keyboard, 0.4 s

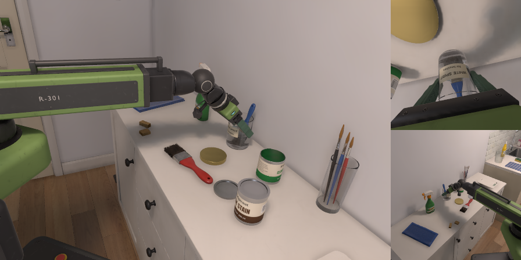R 192 447 858, 61 73 31, -46 0 89, 84. Camera 515, 3 48 88, 100 -6 0

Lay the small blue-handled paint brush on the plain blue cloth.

> a3 s2 z20
